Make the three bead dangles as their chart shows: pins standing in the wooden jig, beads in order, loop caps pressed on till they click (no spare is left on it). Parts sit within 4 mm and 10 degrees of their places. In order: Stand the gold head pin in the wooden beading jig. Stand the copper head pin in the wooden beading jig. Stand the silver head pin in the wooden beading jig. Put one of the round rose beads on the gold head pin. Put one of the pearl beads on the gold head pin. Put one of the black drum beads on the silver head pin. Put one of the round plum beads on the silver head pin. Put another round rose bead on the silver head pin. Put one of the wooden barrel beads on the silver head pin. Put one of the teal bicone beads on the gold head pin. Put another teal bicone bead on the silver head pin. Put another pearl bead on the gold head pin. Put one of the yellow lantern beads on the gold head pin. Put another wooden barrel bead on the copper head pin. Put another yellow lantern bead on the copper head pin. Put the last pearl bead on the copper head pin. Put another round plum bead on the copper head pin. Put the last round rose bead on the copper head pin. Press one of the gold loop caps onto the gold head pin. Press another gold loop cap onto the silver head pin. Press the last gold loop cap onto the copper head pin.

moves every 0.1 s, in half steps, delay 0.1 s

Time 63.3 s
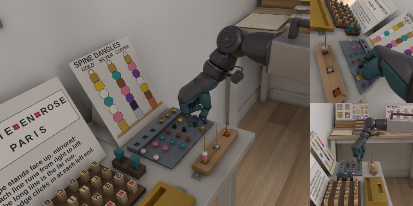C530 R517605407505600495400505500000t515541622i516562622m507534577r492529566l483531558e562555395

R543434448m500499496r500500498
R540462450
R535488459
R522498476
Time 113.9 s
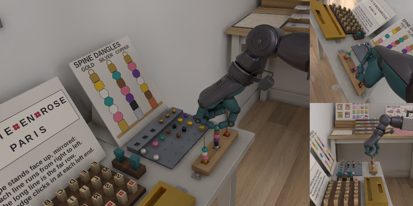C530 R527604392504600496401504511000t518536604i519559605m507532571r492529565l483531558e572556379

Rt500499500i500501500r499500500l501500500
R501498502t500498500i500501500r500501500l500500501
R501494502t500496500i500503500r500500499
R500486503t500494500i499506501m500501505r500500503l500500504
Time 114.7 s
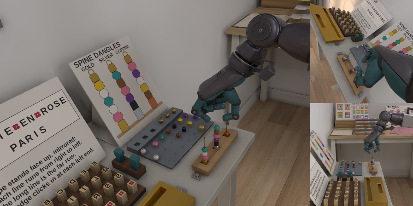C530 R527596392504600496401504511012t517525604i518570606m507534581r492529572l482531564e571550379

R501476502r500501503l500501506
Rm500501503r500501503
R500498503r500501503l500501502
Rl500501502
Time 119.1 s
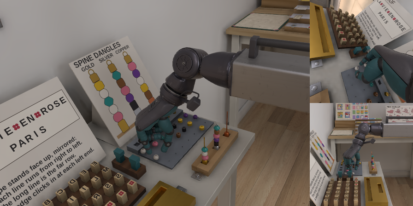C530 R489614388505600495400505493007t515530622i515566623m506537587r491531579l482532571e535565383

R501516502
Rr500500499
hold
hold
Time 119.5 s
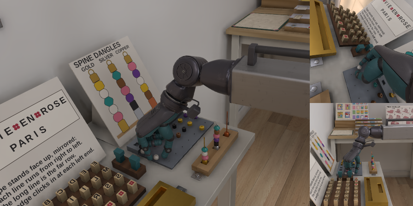C530 R489617388505600495400505493007t515530622i515566623m506537587r491531578l482532571e535567383

Rt500503500i501496499
Rt500505500i501495499
Ri500498500
Rt500504500i500502500
Rt500504500
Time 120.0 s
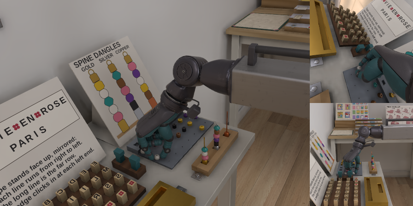C530 R489617388505600495400505493001t515533622i516562622m506537587r491531578l482532571e535567383

Ri500498500
Rt499504500i500496499
Rt499504500i500495499
Rt500501499i500499500
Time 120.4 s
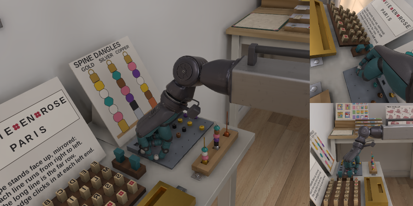C530 R489617387505600495400505493000t515537622i516562622m506537587r491531578l482532571e535567383

Rt501506497i501495499m500499498r500499498l501500499
Rt501508496i501492498m500498496r500499496l502499496
Rt501507497m500498496
Rm500498496r500499496l502499496
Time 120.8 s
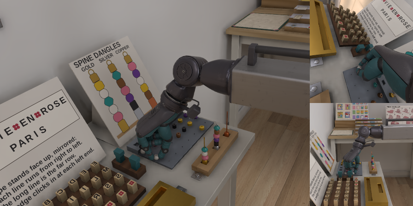C530 R489617388505600495400505493000t515538621i516561622m506535585r491531576l482531568e535567383

Rm501498496r500499496l502499496
Rm501498496r500499496l501499496
Rm500499496r500499496l501499496
Ri501494499m500499496r500499496
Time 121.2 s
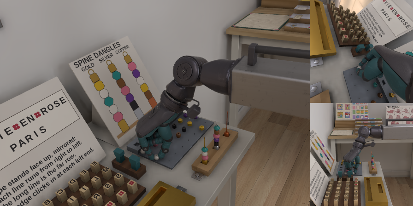C530 R489617388505600495400505493000t515538621i516561622m507534581r492530573l484530563e535567383

R501496502m500499496r500499496l501500498
R501492502m500499496r500499496
R501480502t501507498i501492498m500499496r500499496l500501499
R503466500
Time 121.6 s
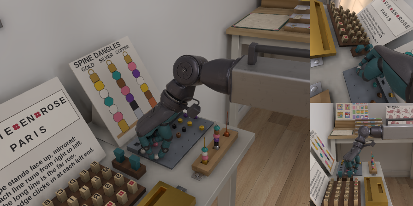C530 R489616387505600495400505493000t515538621i516561622m507532576r492529569l484530560e535566383

R519452498m500500497r500500497l500501499
R541446495
R562442489
R572436486
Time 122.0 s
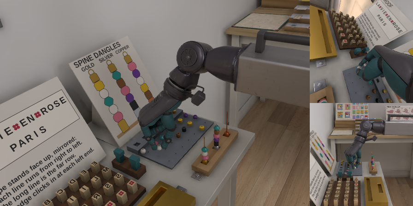C530 R494606386505600496400504494000t515538621i516561622m507532572r492528567l483531558e542556381

R579440486t502508497m500500499r500501498
R583452488499498498500
R578470487
R563488491
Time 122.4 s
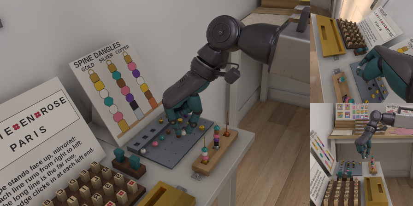C530 R509595384504600496400504493000t515538621i516561622m507532572r492529566l483531558e554549378

R542498496
R520500500
hold
hold
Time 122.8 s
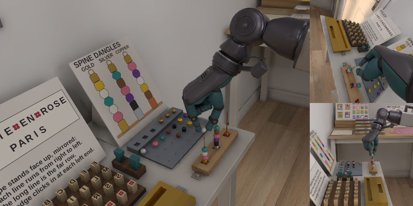C530 R518594382505600495400505493000t516538621i516561622m507532572r492529566l483531558e563548376

R502502496498500501500
R504504489500500503500
R506504485501500504500
R505502486502500506500
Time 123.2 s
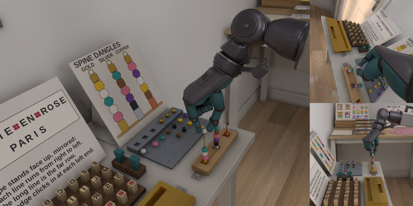C530 R519594380504600495400504493000t516538621i516561622m507532572r492529566l483531558e564549374

R501504494
R498508501
R496508505
R496508505
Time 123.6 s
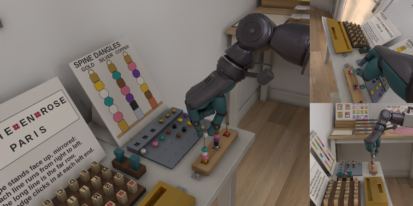C530 R519596379502600496400501493000t516538621i516561622m507532572r492529566l483531558e565550373

R498510504
R501512502
R503518500
R504524502
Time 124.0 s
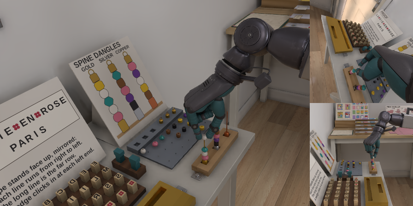C530 R518598379502600496400501493000t516538621i516561622m507532572r492529566l483531558e565552373

R502526503
R500520503
R501512502
R501504502
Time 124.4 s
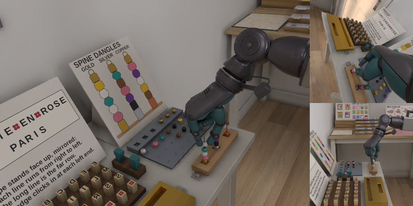C530 R518603379502600496400501493000t516538621i516561622m507532572r492529566l483531558e565556373

hold
hold
R501500502t501506498i501495499r500500498
R501502502t500502500i500498500r500500499
Rt500499500i500501500r500500501
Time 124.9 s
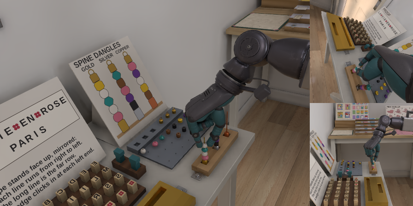C530 R518603379502600496400501493000t516538621i516561622m507532572r492529566l483531558e565556373

Rr500500501
Rt500499500r500500499
R501498502t500499500i500501500r500500499
R501492502t500497500i500503500
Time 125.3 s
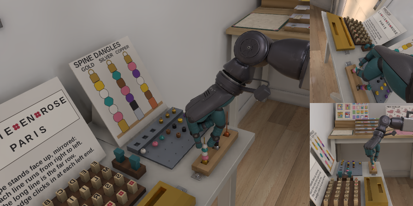C530 R518603379502600496400501493000t515536622i516562622m507532572r492529566l483531558e565556373

R502486503t500492500i499508500m500501503r500500503l500500502
R502474503t500490500i499508500r499501507l500499505
R500462503i500506500m500502510l499501508
R500456503i500503500m500502507r499501506l499501505
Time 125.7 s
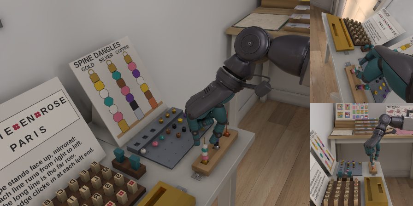C530 R518599379502600496400501493008t515528622i515569623m507533574r492529571l483530561e565552373

R501462502i500501500m500503506l500501503
R501476502i499500500m500501503r500501503l500501502
Ri500499500m499501503r500501503l500501506
Ri500499500
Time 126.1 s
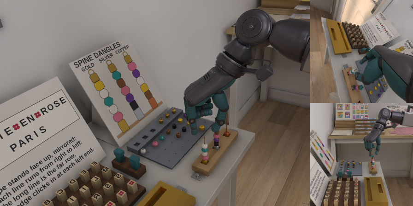C530 R518593379502600496400501493013t515526622i515571623m507536582r491530576l482532566e565547373

Rm500501503
R502500509t500501500i500498500m500501503
R504502532t500504500i500495499
R506504558499500498500t501508499i501491499m500500501r500500499l501500500
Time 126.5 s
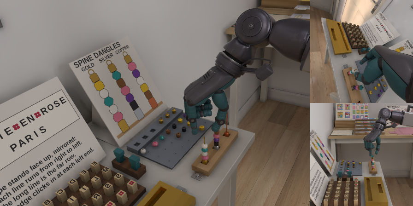C530 R518593379502600496400501493013t515526622i515570623m506536585r491531578l482532570e565548373

R506508582t500500501i500499500m500500501l500500501
R509516596t500499500i500501500
R510532597500500497500t500510497i501492498m500499498r500500498l500500499
R510548590t500501500i499500500m500499500r500500499l500501500
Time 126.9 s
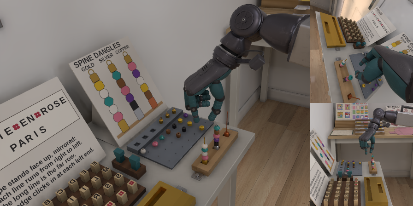C530 R520596397503600495400502493007t515529622i515566623m506537587r491531578l482532570e564550391

R508558581500500497500t500505499i500497500
R505558571t501509497i501492498m500499497r500499496l501500498
R505554551500502497500t500496501i500502500m500501501r500500501l500500501
R503544528m500501501r500500501
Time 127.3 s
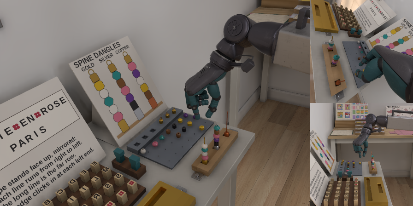C530 R521606411504600495400504492000t516536620i516560622m506535586r491531577l482532569e563558402

R503526510
R502508503
R501500502
hold
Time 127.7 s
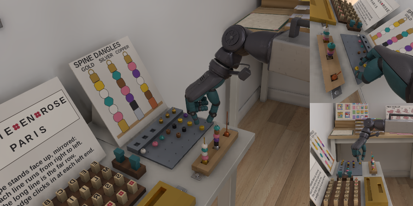C530 R521612415505600495400505493006t515530622i516565622m506536587r491531578l481532570e563563405

R500502500
R500512500
R500524500
R498524501
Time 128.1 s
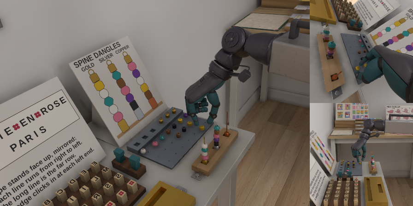C530 R521615415505600495400505493006t515529622i516565622m506536587r491531578l481532570e563565405

R500518500
R501510502
hold
hold
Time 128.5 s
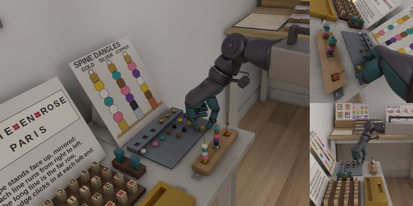C530 R521617415505600495400505493006t515529622i516565622m506536587r491531578l481532570e563567405

Rt500504500i499502501
Rt500506500i500501500
Ri499500500
Rt500505500i500499500
Rt500504500i500499500
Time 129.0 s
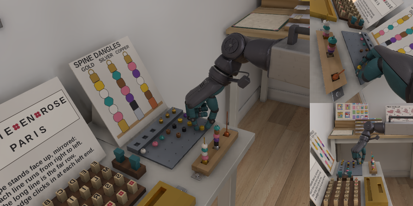C530 R521617415505600495400505493001t515535622i515565622m506536587r491531578l481532570e563567405

Rt500504500i500499500
Rt500504500i501497500
Rt500505500i501495500
Rt500501499i500499500
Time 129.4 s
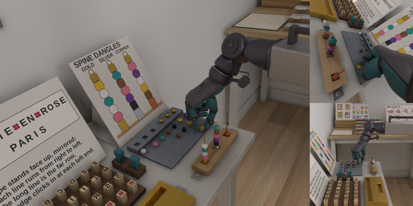C530 R521617415505600495400505493000t516538623i516563622m506536587r491531578l481532570e563567405

Rt500506497i500496499m500499499r500500498l501500499
Rt501509496i501493499m500498496r500499496l502499496
hold
Rt501507497i501492498m500498496r500499496l502499496
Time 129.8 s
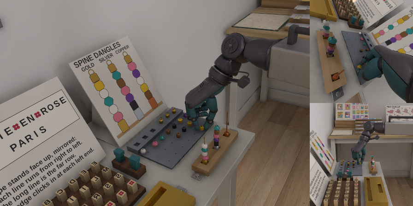C530 R521617415505600495400505493000t516539622i516563622m506535584r492531575l483531567e563567405

Rm500498496r500499496l502499496
Rm500498496r500499496
Rt501508498m500499496r500499496l501499496
Rm501499496r500499496
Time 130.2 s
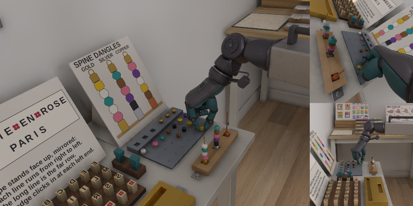C530 R521617415505600495400505493000t516539621i516562622m506534581r492530572l484530563e563567405

R501496502m501499496r500499496l500500498
R501490502m500499496r500499496l500501499
R502478499t501508497m500499496r500499496l500501499
R501462494m500499496l500501499
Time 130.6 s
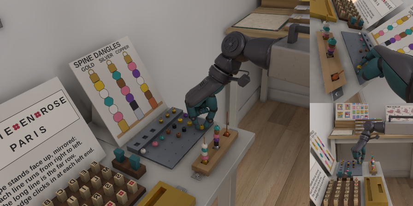C530 R521615414505600495400505493000t516539622i516562622m507533576r492528568l483530559e563565405

R497446480m500499496r500500497l500501499
R495436456
R496430434m500500497
R494428422
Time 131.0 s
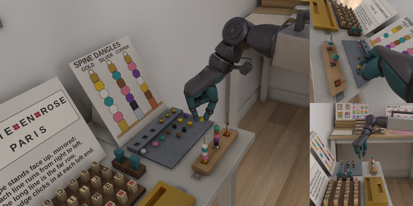C530 R520602406505600496400505493000t516539622i516563622m507532573r492528566l483531558e563554397

R494442418r500501498l501500500
R493466413498498501500
R495488419
R496498434
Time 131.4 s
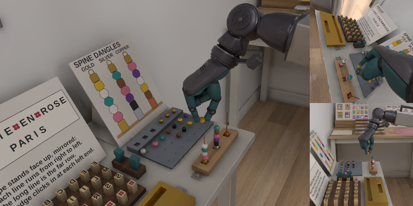C530 R519594388505600496400505493000t516539622i516563622m507533571r492529565l483531557e563548381

R498502457
R498502481
hold
hold
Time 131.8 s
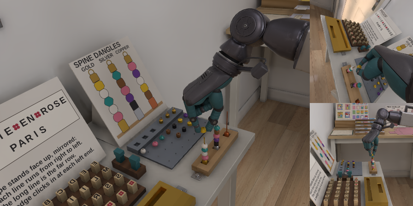C530 R518594382505600496400505493000t516539622i516563622m507533571r492529565l483531557e563548376

hold
R505500496
R507500490
R508500487
R504502489501500502500
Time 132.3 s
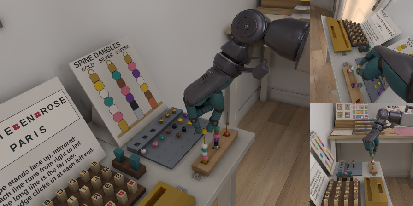C530 R519594380505600495400504493000t516539622i516563622m507533571r492529565l483531557e564548374

R501504494
R498508501
R496508505
R496508505
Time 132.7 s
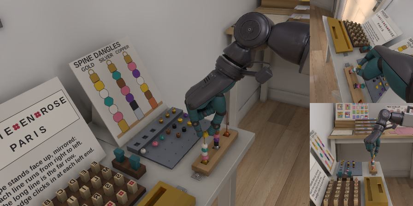C530 R519596379504600496400504493000t516539622i516563622m507533571r492529565l483531557e564549373

R500510503
R501512502
R503516500
R501516502
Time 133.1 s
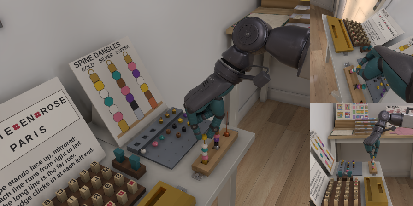C530 R518598379504600496400504493000t516539622i516563622m507533571r492529565l483531557e564551373

R502512503
hold
hold
hold
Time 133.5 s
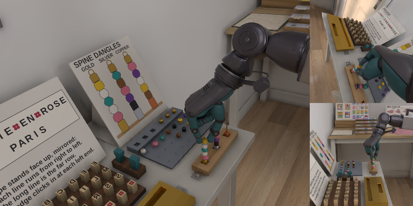C530 R519600379504600496400504493000t516539622i516563622m507533571r492529565l483531557e564553373

R501500502t501504499i501496500
Rt500499500i500499500r500500501
R501502502i500501500r500500501
Rt500499500r500500499
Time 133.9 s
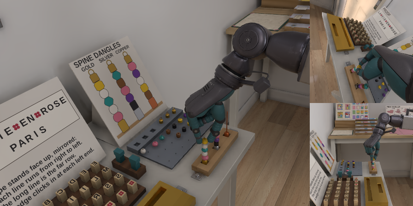C530 R519600379504600496400504493000t515537622i516564622m507532571r493529566l483531558e564553373

Ri500501500r500500499
R500496503t500499500i500501500
R500494503t500495500i500506500m500500501r499500500l500500501
R501490502t500491500i500509500m500501508r499501506l500500506
